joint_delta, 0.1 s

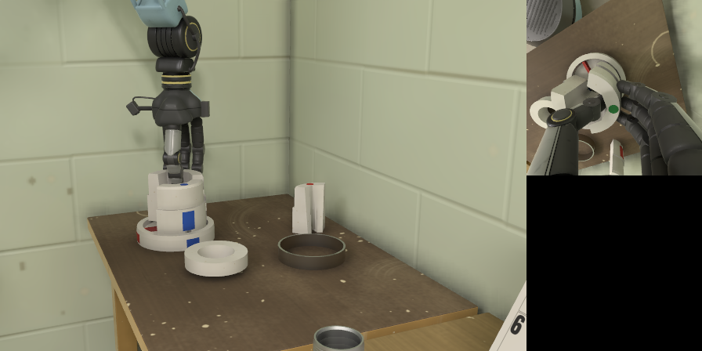R joints 7 45 13 100 -15 37 -20, 740 27 902, -1 -1 -100, 82 57 -1, 18, tips 0 -22 176, 30 12 178, 0 19 178, -30 12 178. Torso joints 558. Camera -85 -903 1206, 74 63 -24, 65 -76 0

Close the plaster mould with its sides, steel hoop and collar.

R498504498500499496502486t500525489i500488495m500486495r500488495
